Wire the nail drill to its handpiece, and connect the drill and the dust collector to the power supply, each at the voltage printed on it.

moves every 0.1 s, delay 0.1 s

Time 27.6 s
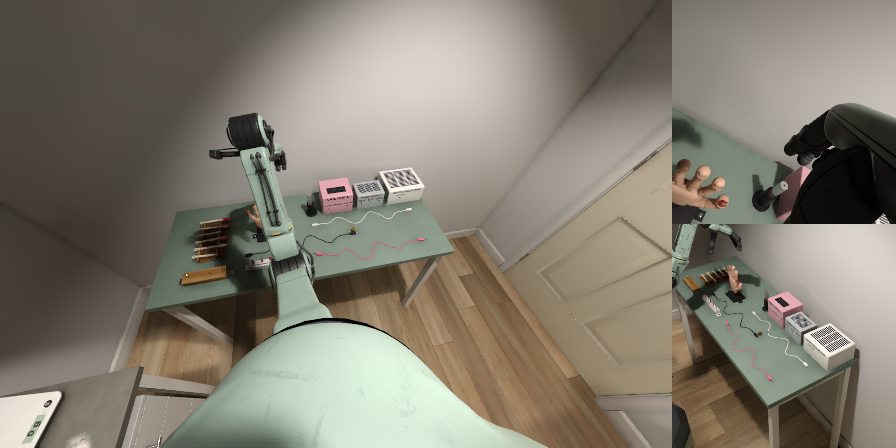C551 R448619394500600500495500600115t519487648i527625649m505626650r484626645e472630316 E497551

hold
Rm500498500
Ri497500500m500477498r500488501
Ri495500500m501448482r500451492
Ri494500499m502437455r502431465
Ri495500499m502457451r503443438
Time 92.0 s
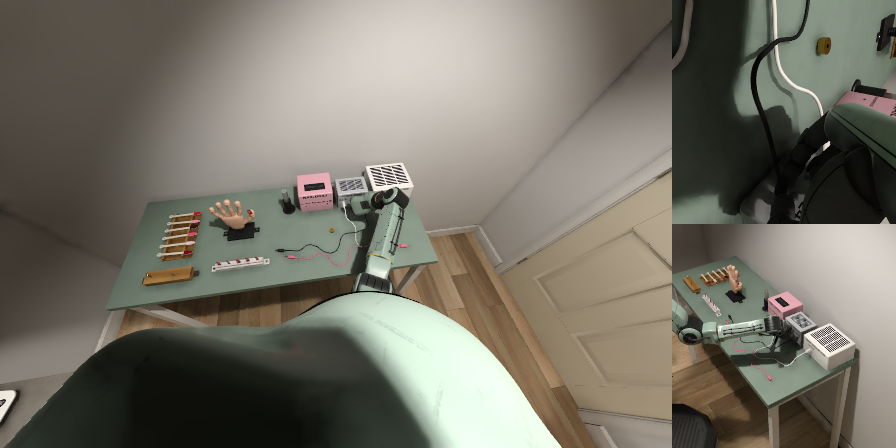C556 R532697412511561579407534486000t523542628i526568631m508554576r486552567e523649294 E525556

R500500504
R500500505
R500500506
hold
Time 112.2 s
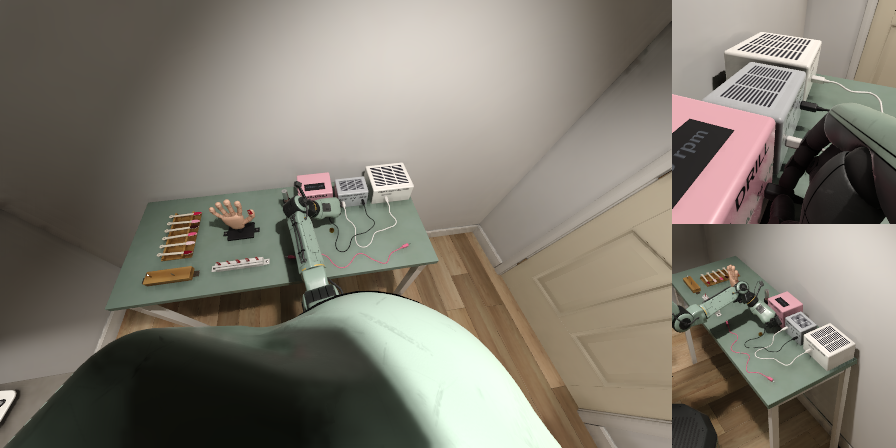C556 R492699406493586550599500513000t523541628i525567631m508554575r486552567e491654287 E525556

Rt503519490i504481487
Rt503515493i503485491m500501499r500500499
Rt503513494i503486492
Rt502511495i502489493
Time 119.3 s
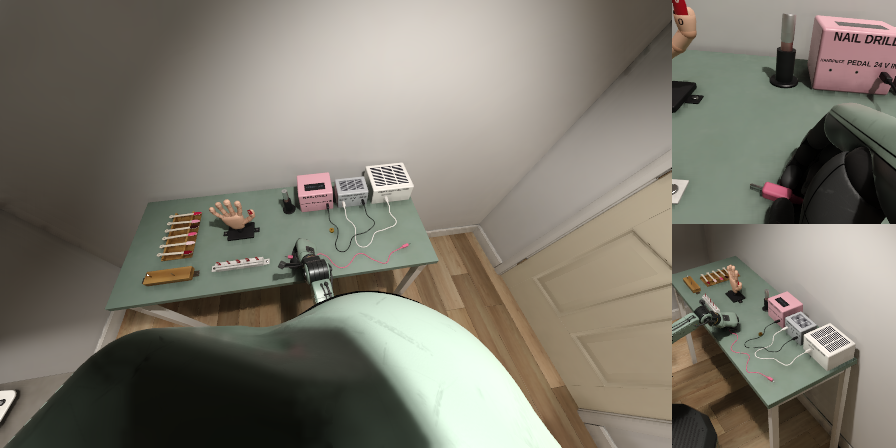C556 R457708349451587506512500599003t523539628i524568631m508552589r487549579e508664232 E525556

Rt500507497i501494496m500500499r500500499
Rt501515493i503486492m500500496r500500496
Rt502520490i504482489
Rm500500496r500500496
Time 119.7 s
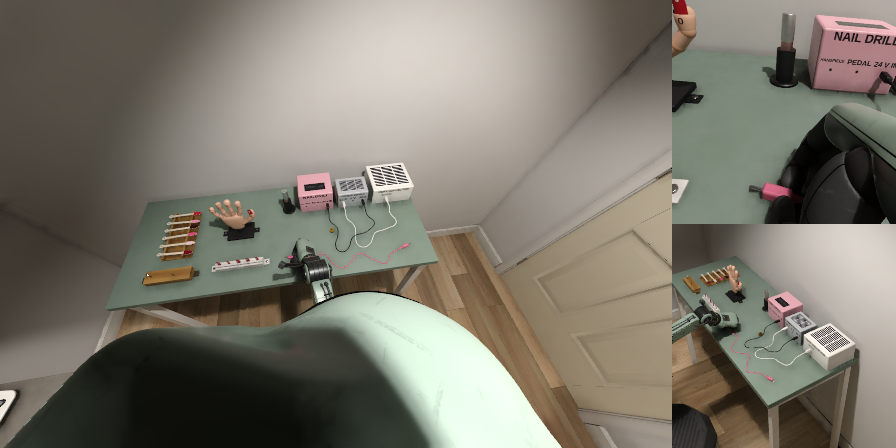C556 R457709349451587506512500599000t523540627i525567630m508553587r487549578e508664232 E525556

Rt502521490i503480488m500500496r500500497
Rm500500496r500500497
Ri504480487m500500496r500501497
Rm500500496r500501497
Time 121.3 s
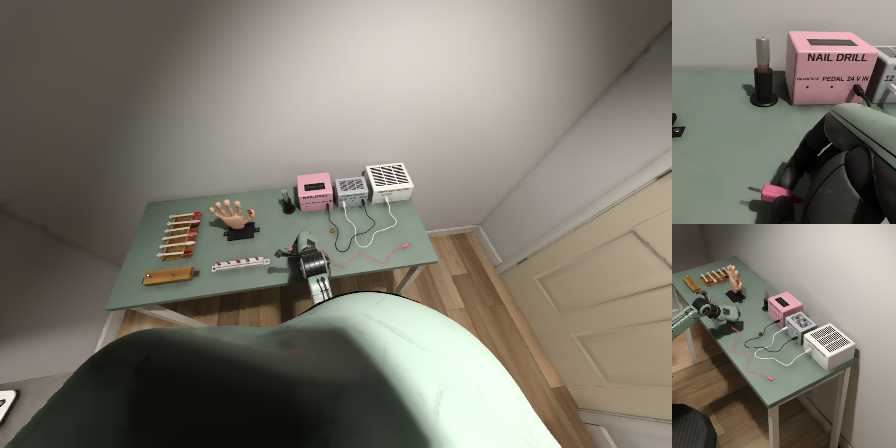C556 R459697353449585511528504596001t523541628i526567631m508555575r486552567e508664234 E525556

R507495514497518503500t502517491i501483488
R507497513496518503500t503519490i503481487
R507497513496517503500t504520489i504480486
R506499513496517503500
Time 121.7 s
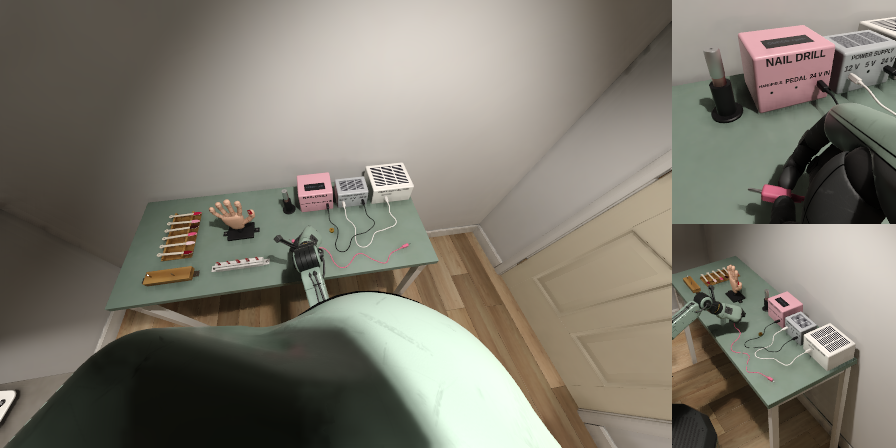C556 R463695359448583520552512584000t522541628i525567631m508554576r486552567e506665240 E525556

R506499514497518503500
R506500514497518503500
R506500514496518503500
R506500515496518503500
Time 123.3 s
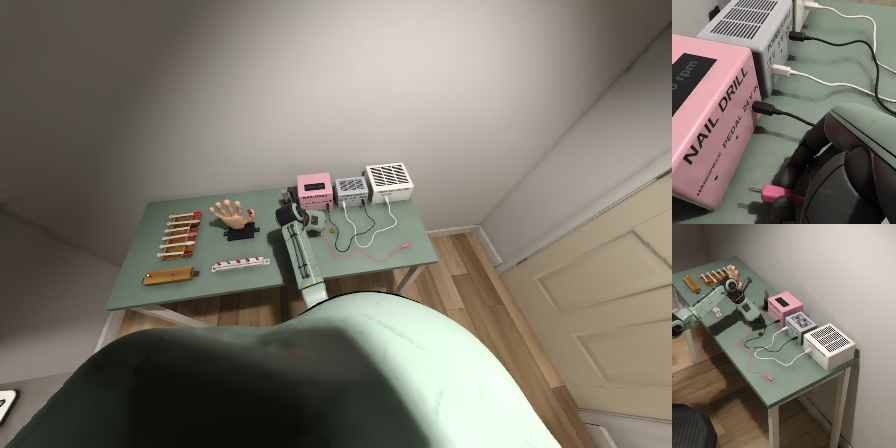C556 R471699390463581545593534514000t522541628i525567631m508554576r486552567e493658276 E525556

Rt503515492i503485490m500501499r500501499
Rt503511495i502489493m500501498
Rt503509496i501490494m500500499
hold
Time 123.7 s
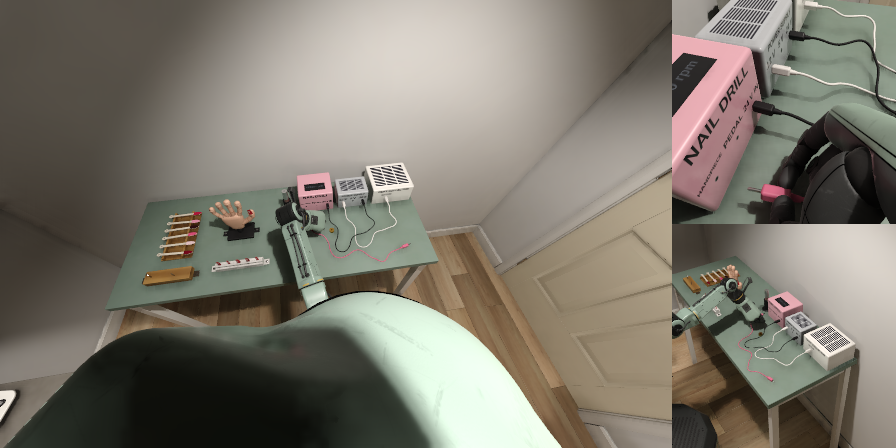C556 R471699390463581545593534514001t523541628i525567631m508555575r486553566e493658276 E525556

Rm500500501r500499501
hold
hold
R498500505
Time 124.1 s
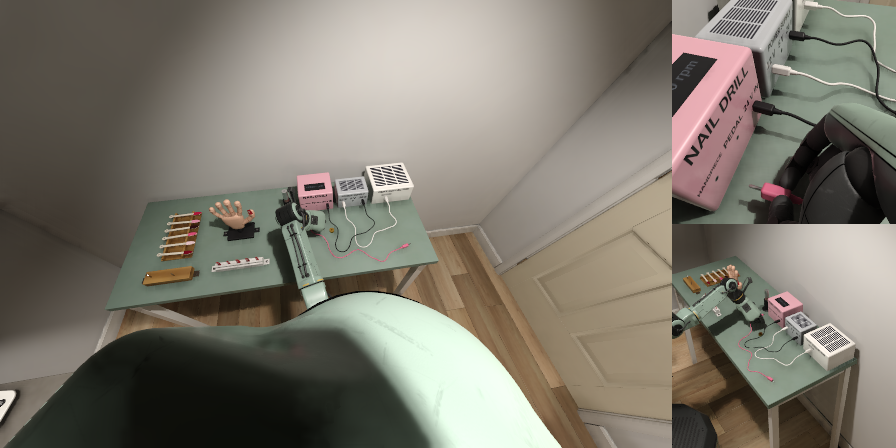C556 R471699390463581545593534514001t524541629i525567631m508555575r486552567e493658276 E525556

R496499510500501500500
R496499511
R497500510
R498499509
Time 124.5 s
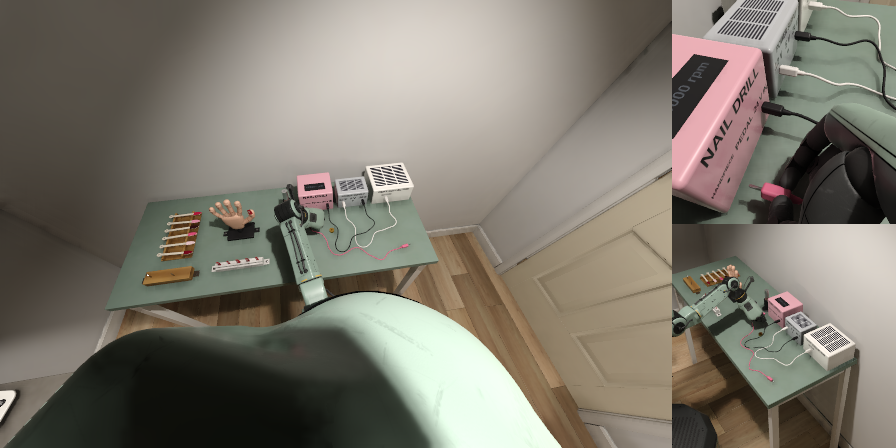C556 R470699393464581545593534513001t524541629i525567631m508555575r486552567e491657280 E525556

R499499507
R500500504
R500500501500501500500
hold
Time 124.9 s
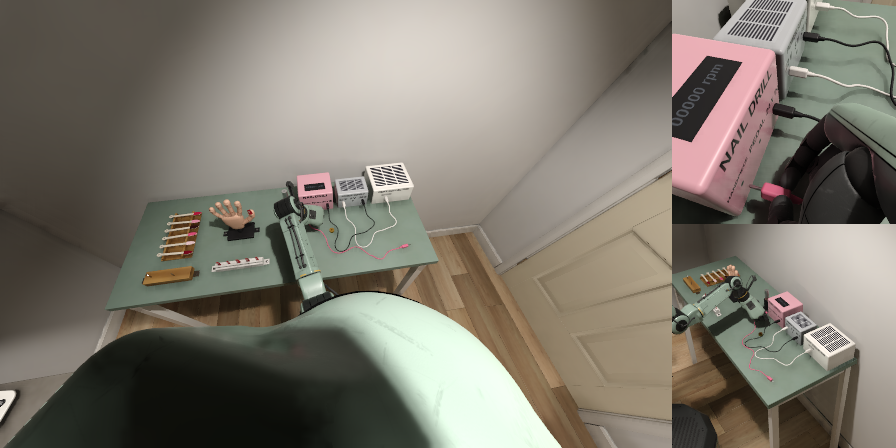C556 R469699396464581545593534513001t524541629i525567631m508555575r486552567e491655282 E525556

hold
R499499502
R499499504
R499500504
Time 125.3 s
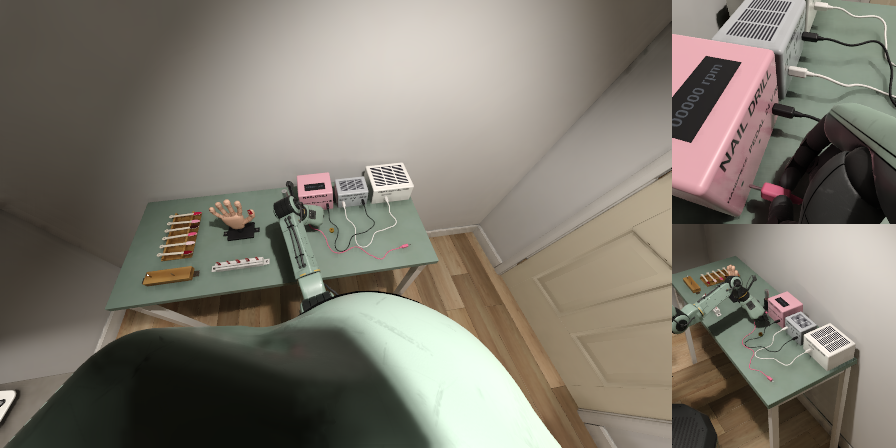C556 R469699397464581546593534512001t524541629i525567631m508555575r486552567e490655283 E525556

R500500503
R500500503500499500500
R500500503
R500500503500499500500
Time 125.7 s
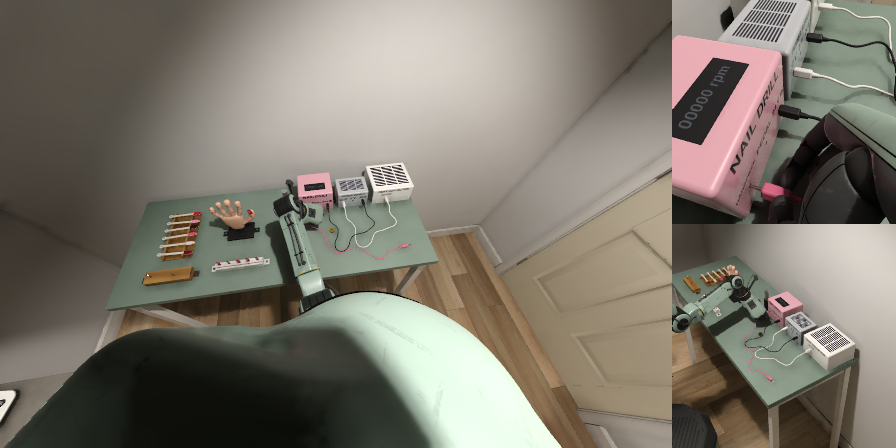C556 R469699398464581546593534513001t524541629i525567631m508555575r486552567e490655284 E525556

R500499503
R499499503t501510495i502489493
Rt501513494i503487492
Rt501515493i503485491
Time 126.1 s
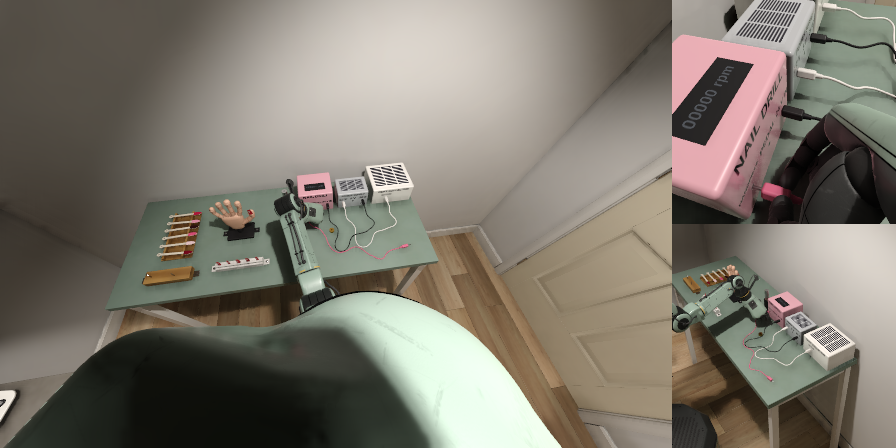C556 R469699399464581545593534513001t524541629i525567631m508555575r486552567e490654285 E525556

Rt502517492i503483489
Rt502518490i501481487
Rt503520489i503480486
hold
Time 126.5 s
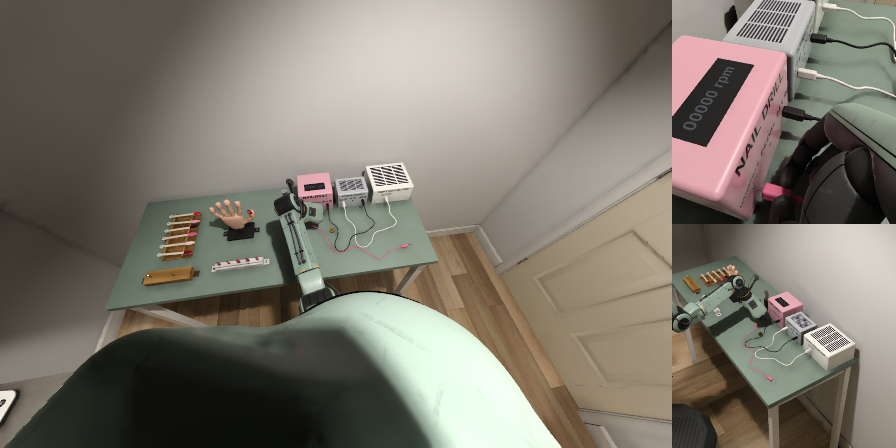C556 R469699399464581545593534513001t523541629i525567631m508555575r486552567e490654285 E525556

hold
R500500501
hold
hold
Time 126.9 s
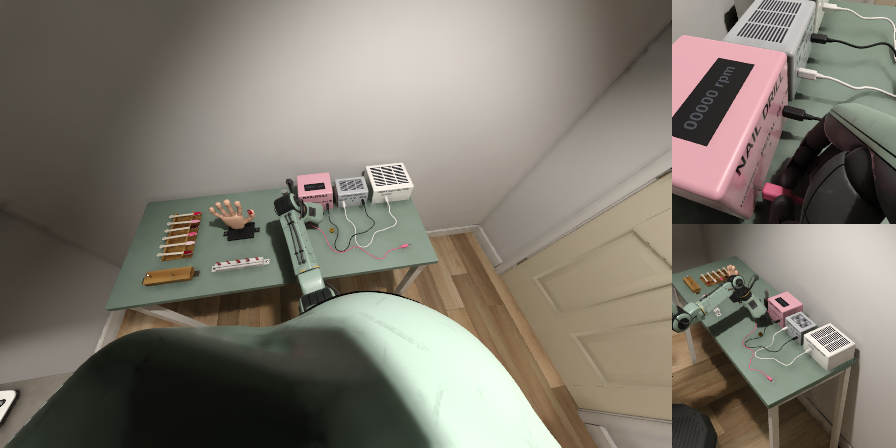C556 R469699399464581545593534513000t523541628i525567631m508555575r486552567e490654285 E525556

hold
hold
hold
R498499502
R497499503
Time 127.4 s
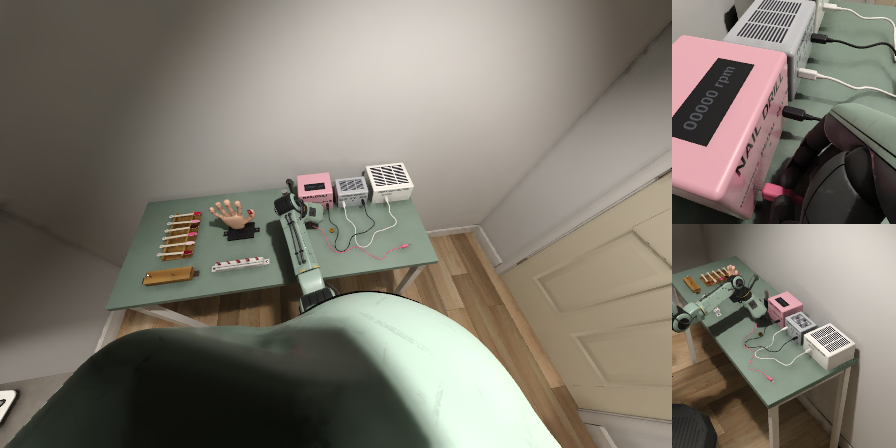C556 R469699399464581545593534513000t523541628i525567631m508555575r486552567e490654285 E525556

R497499505
R498499505
R498499505
R498499505
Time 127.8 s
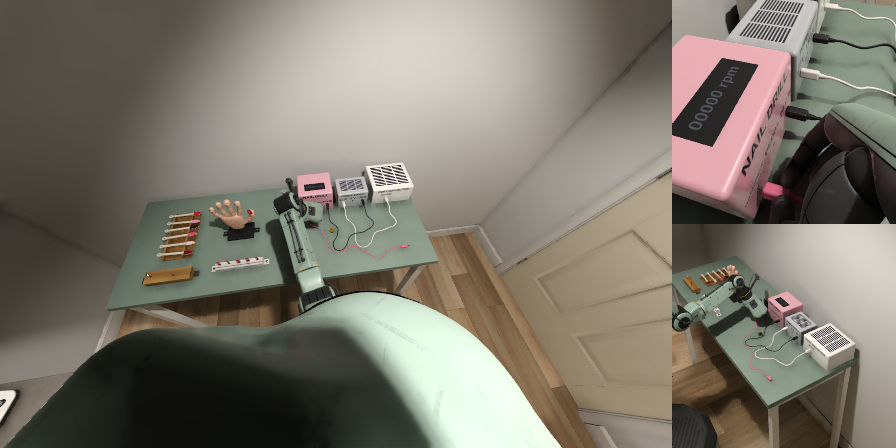C556 R468699400464581545593534513000t523541628i525567631m508555575r486552567e489654286 E525556

hold
hold
R498499506
R497499507
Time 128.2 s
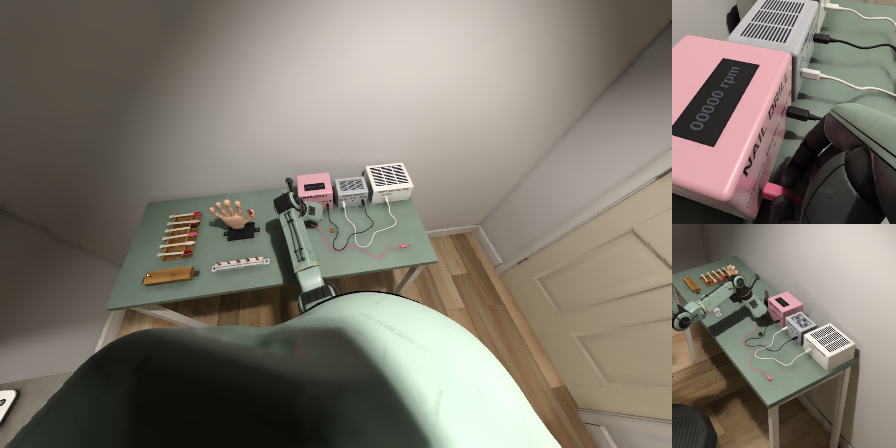C556 R468699401464582545593534513000t523541628i525567631m508555575r486552567e489653287 E525556

R497498508
R497498508
R497498509
R497499508
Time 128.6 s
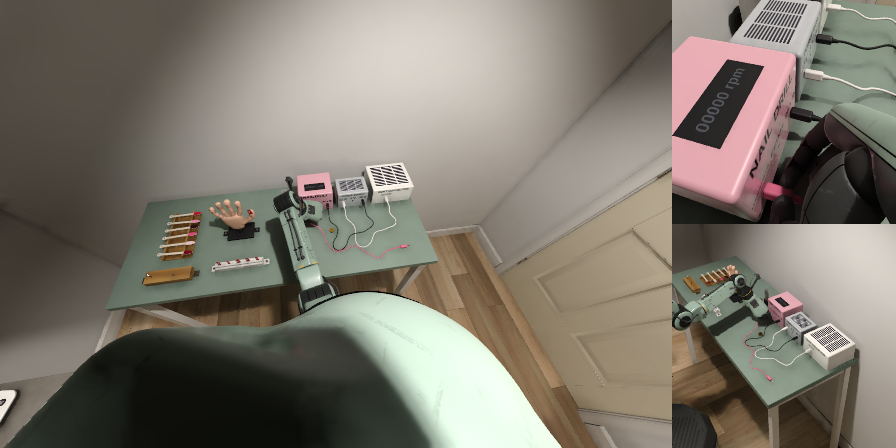C556 R468699402464582545593534513000t522541628i525567631m508555575r486552567e489653288 E525556

hold
hold
R498499505
R499499502
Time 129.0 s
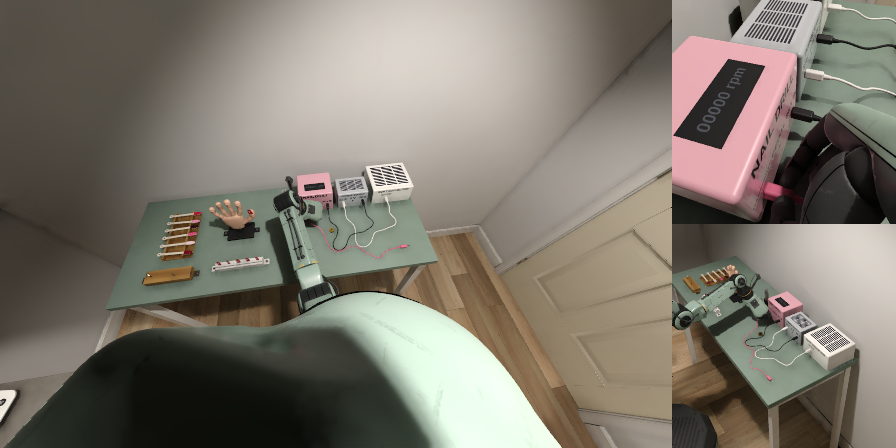C556 R468699402464582545593534513000t522541628i525567631m508555575r486552567e489653289 E525556

R499499500
R500499498
R500500498
hold
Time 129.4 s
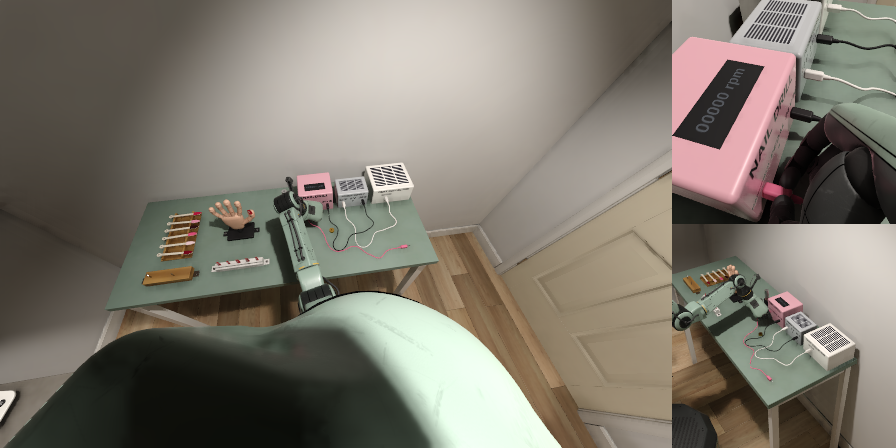C556 R468699401463581546593534513001t523541629i525567631m508555575r486552567e489653287 E525556

Rt503519490i504481488
Ri504481487
Rt502516492i503484490
R500500500t501505498i501494497
R500500501t499500500i499500500
Rt499499500i499501500
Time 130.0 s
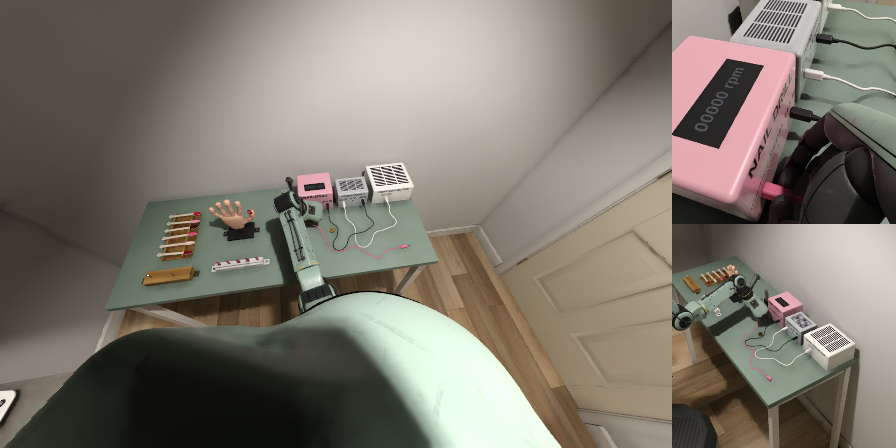C556 R468699401463581545593534513001t523541629i525567631m508555575r486552567e489653287 E525556

Rt500499500
Rt500499500i500501500
Rt501497500i500503500
Rt500492501i499509499m500499504r500499503
R500499500t500493500i499509499m500499507r500499506
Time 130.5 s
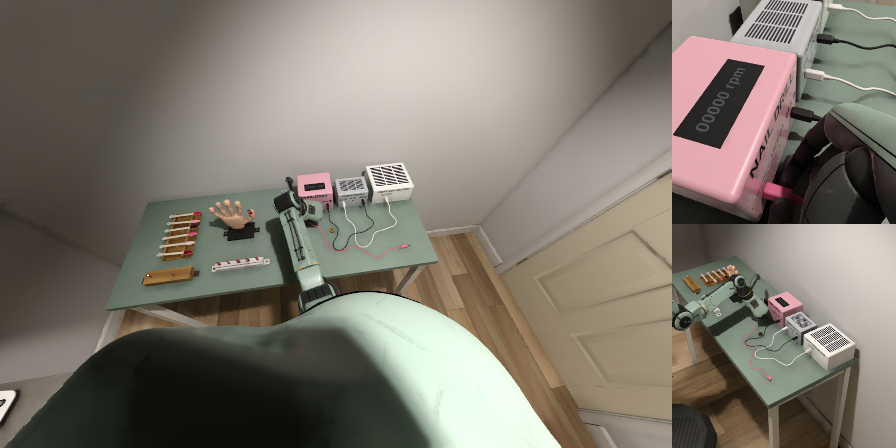C556 R468699402463581545593534513006t523538629i524571631m508555575r486552567e489653287 E525556

R501495500t499497499i499505499m500500507r500499506
R503491498t499502499m499500507r500499507
R506488494m499499506r500499506
R507487491m500499505r500498505
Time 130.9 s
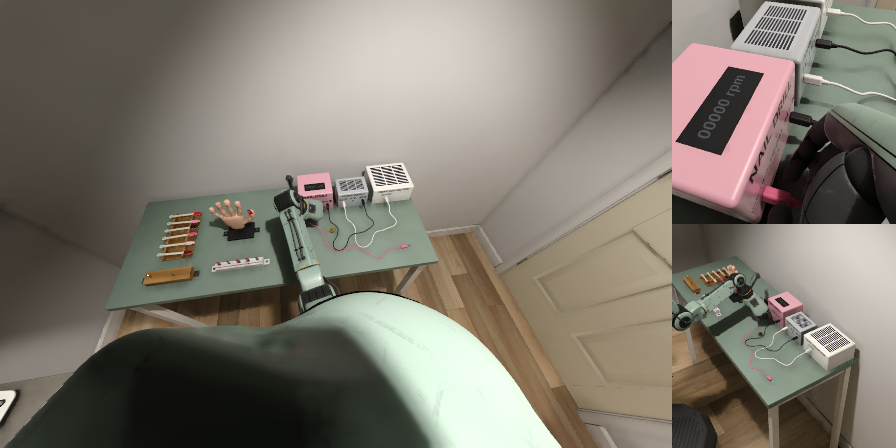C556 R469696401463581545593534513013t522534628i523578630m508553585r487550576e489653287 E525556

R507485489m500499504
R507485489m500500502
R506487490
R505490492
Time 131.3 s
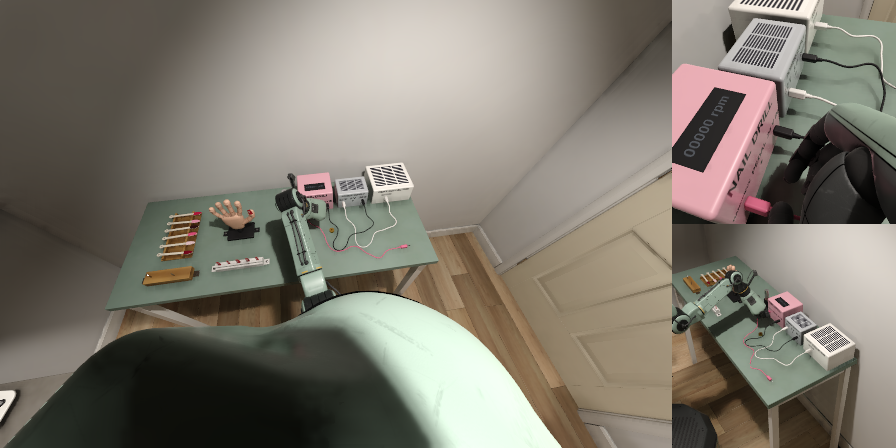C556 R472689396463581545593534513011t522535628i523578630m508552589r487548580e491655284 E525556

R503494496
hold
hold
R504495499499498498500t500498500i500502500
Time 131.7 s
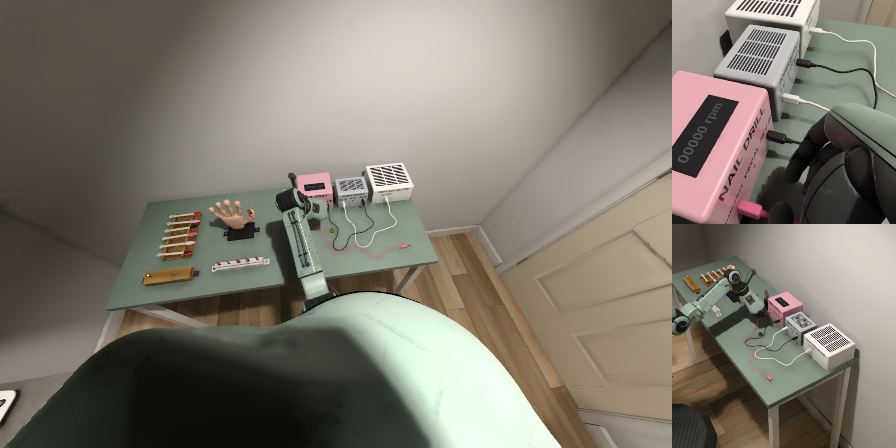C556 R473687395463581545593534513011t522535628i523578630m508552589r487548580e492656282 E525556

R509489497499496497500
R515489495498494495500
R520492493497491492500
R525495492496489490500
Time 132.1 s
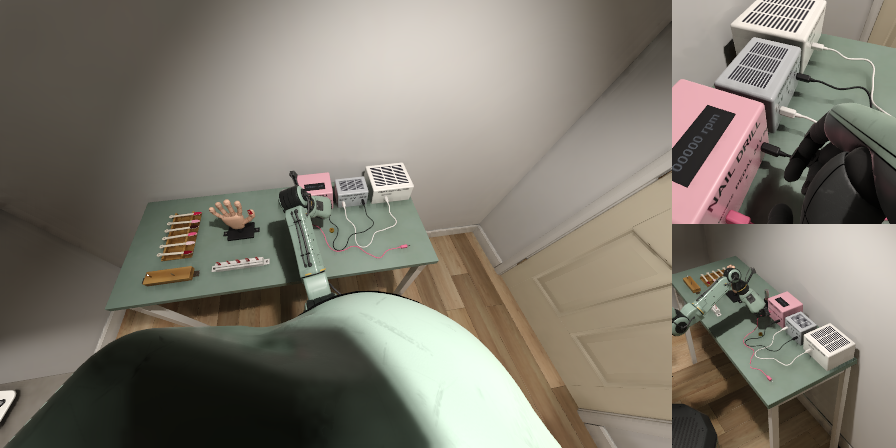C556 R478683393466585540594529520014t522533628i523580630m508553589r487548580e493656282 E525556

R528496491495488489500
R529497490495487488500
R530498490495487488500
R529500490495487488500
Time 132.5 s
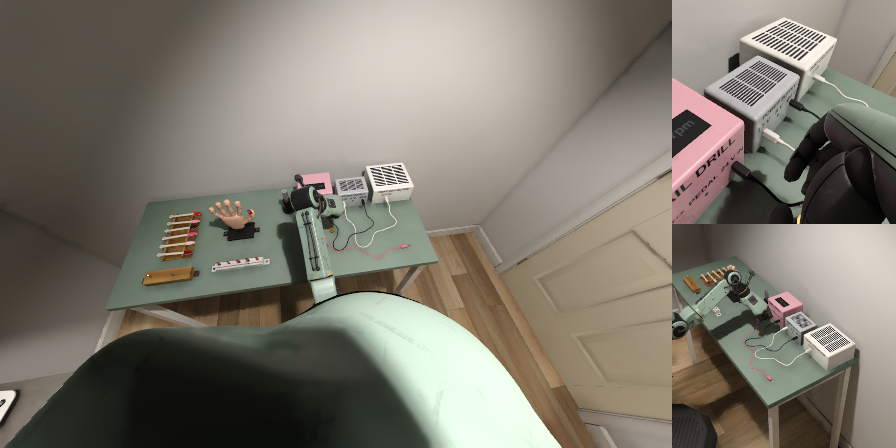C556 R491682388474592528592515536014t522533628i523580630m508553589r487548580e496657279 E525556

R528500491496487488500
R528501491496487488500
R528502490495487488500
R527501491495487488500
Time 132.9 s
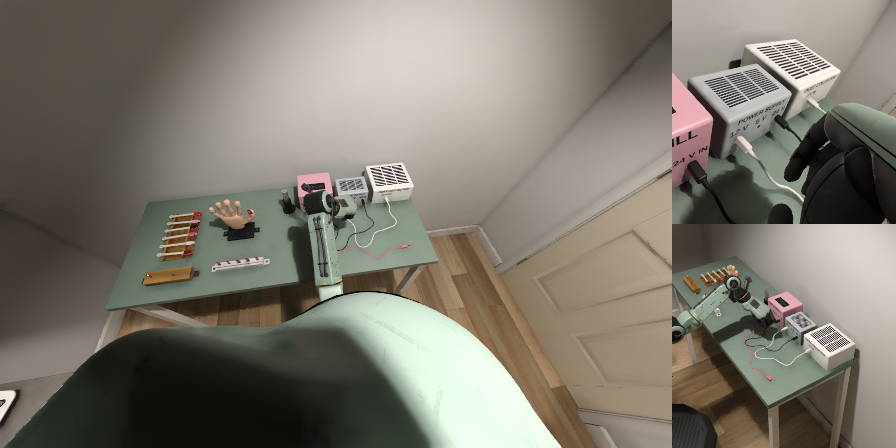C556 R504683383487598517584502554014t522533628i523580630m508553589r487548580e500659275 E525556

R526501491496488488500
R526502491496488488500
R525503492495487488500
R525503492495487488500
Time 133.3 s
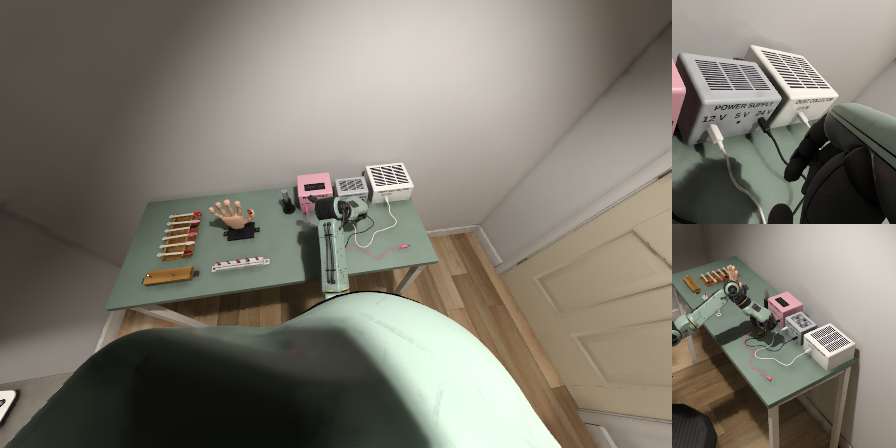C556 R517683379503600508571492570014t522533628i523580630m508553589r487548580e503661271 E525556

R525503491496487488500
R525503491496487488500
R525503491495487488500
R525504491495487488500
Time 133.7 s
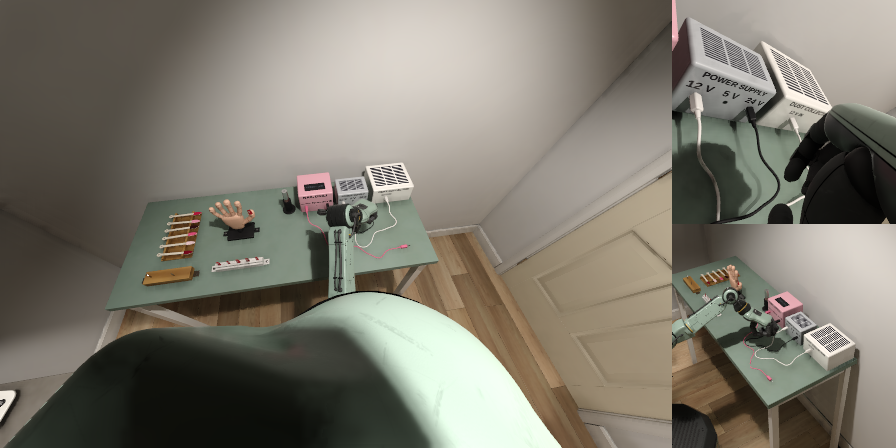C556 R529685375520598503553487584014t522533628i523580630m508553589r487548580e505662265 E525556

R526505491496487488500
R526505491496487488500
R526505491496487488500
R527506491495487488500
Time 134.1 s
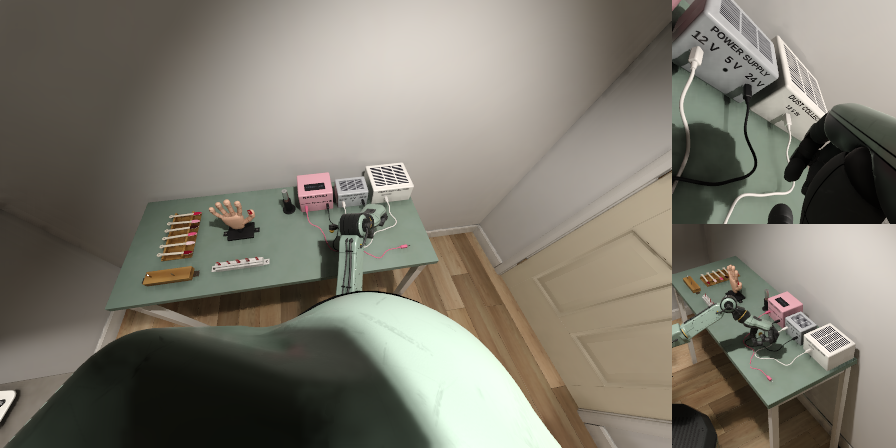C556 R541687371537593502532485594014t522533628i523580630m508553589r487548580e507663259 E525556

R528507490495487488500
R528507490496487488500
R528508490496487488500
R528509490496488489500
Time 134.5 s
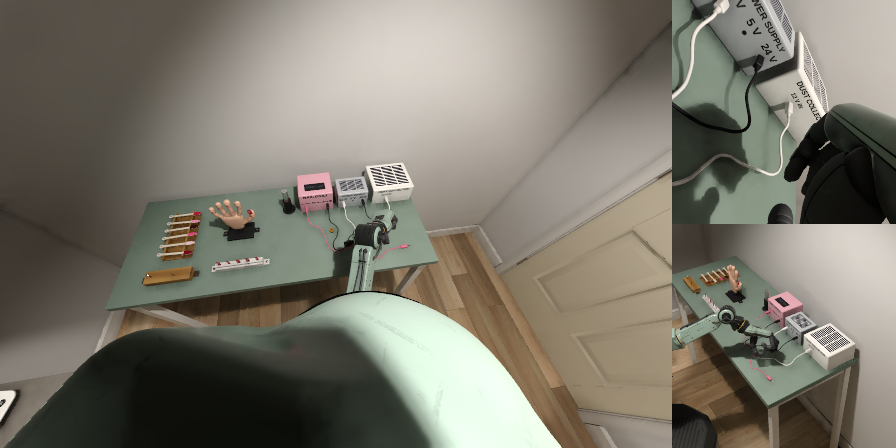C556 R554689366553585504510489599014t522533628i523580630m508553589r487548580e507664253 E525556

R527510490496488489500
R524510491496489490500
R521511492496491491500
R517511494497492492500
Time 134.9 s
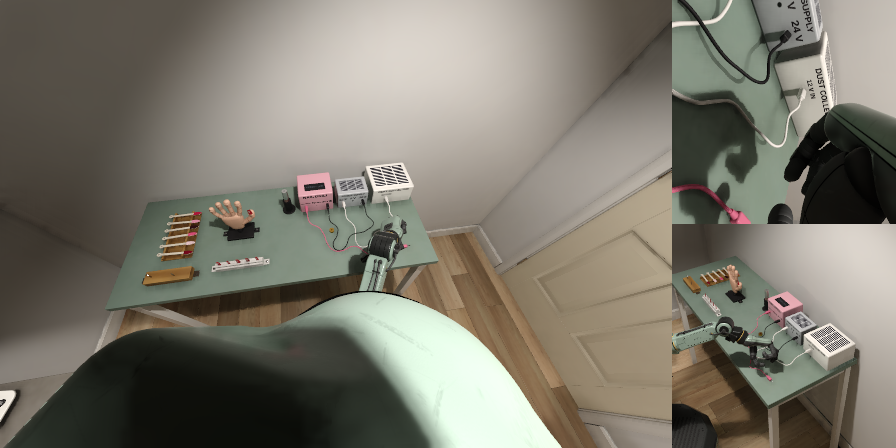C556 R566693362564576509491495599014t522533628i523580630m508553589r487548580e507664248 E525556

R514511495498493493500
R510512496499495495500
R506511498499497498500
R503507499
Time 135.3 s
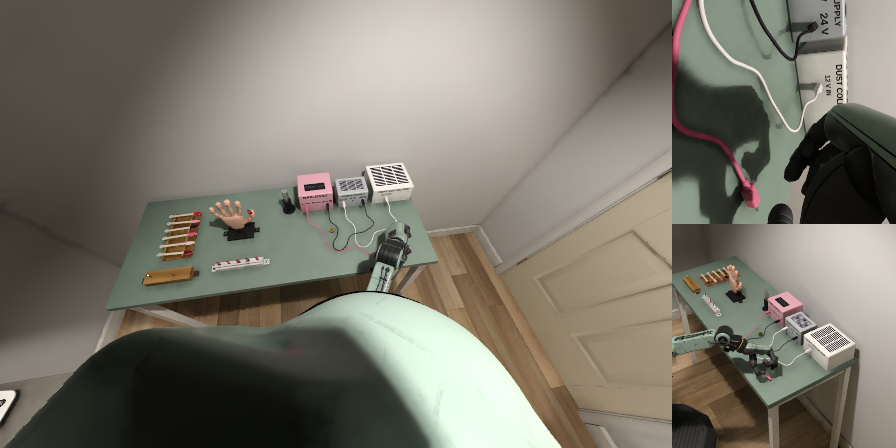C556 R572698360569571513481500598014t522533628i523580630m508553589r487548580e506665246 E525556

hold
hold
R500500499
R500501499
R500504500500501500500
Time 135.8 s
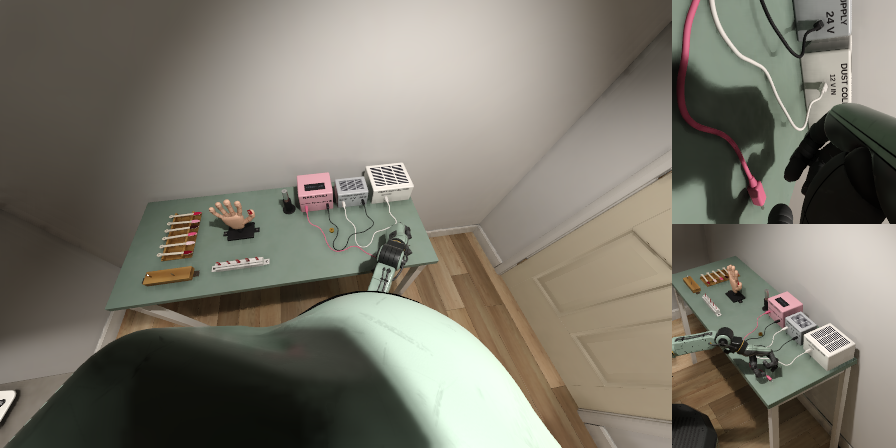C556 R572699360569571513481500598014t522533628i523580630m508553589r487548580e507665246 E525556

R499508501
R499511501
R500512500
R500510500
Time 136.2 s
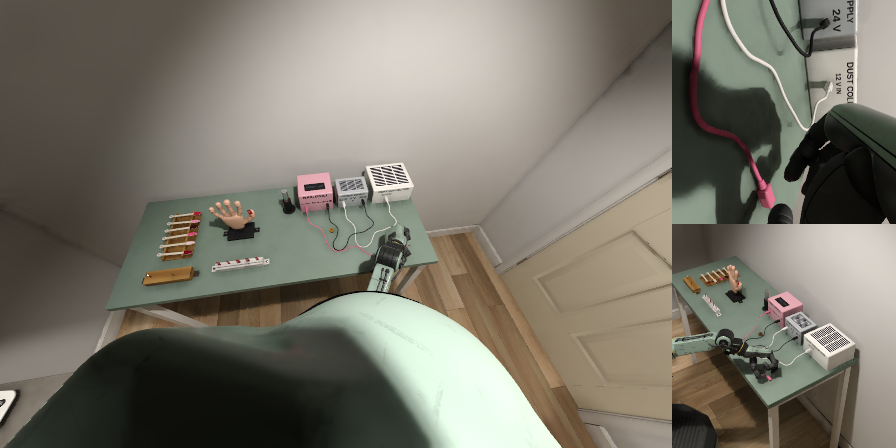C556 R572703360569571513482500598014t522533628i523580630m508553589r487548580e506665246 E525556

R500509500
R500507500
R500505500
R500503500
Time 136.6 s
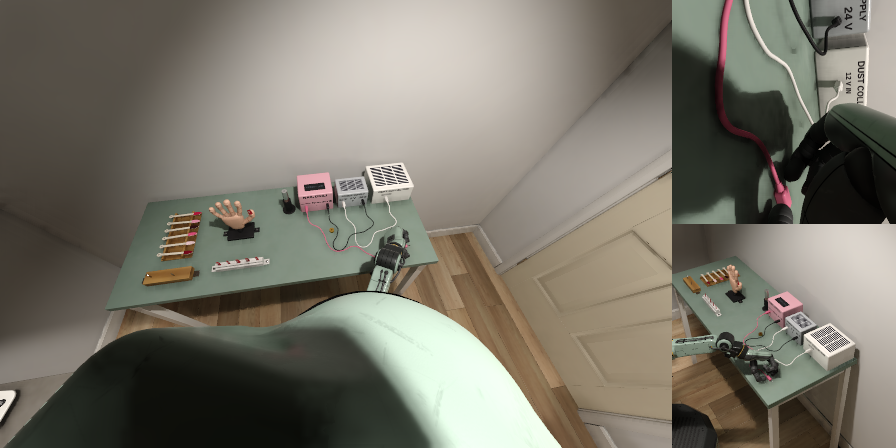C556 R572707360569571513482500598014t522533628i523580630m508553589r487548580e506665246 E525556

hold
hold
Rt500503501i500497501
Rt500505501i500496501
hold
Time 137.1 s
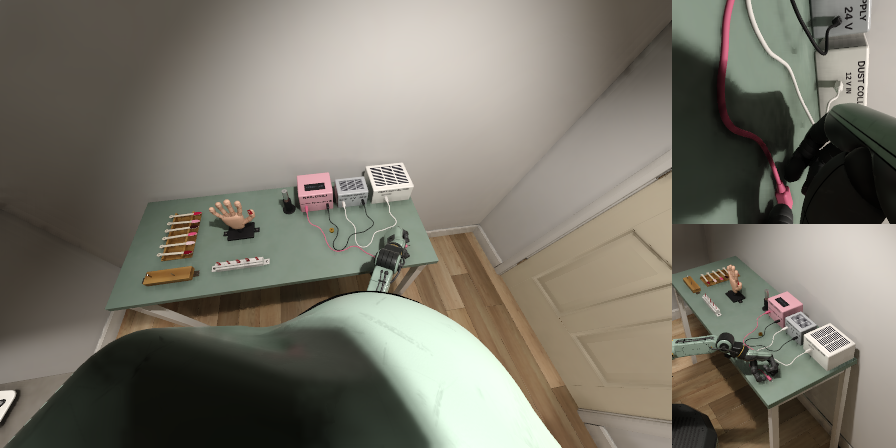C556 R572707361569571513482500598013t522534628i523579630m508553589r487548580e506665246 E525556

Ri501495500
Ri501495500
Rt501501499i501495500
Rt500502499i500495500
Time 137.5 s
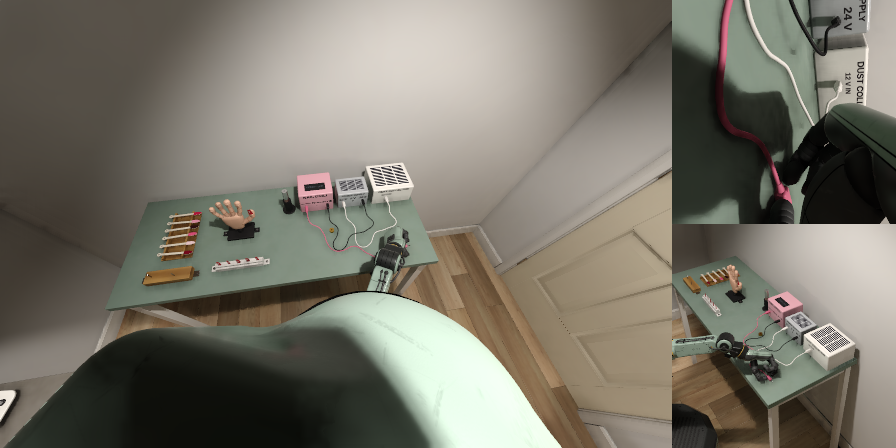C556 R572707361569571513482500598007t522538629i524575630m508553589r487548580e507665246 E525556

Rt500502500i500495500
Rt500502500i501495500
Rt500503500i500495500
Rt500504500i501495500
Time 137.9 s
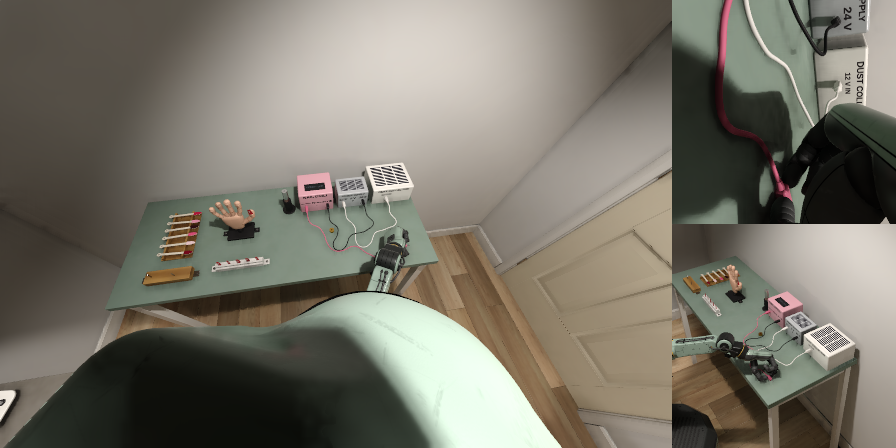C556 R572707361569571513482499598003t522540629i524571630m508553589r487548580e507665246 E525556

Rt501503498i501497498
Rt501510494i502490494m500500497r500501497
Rt503518490i504483489m500500496r500500496
Rt503519490i504481489m500500496
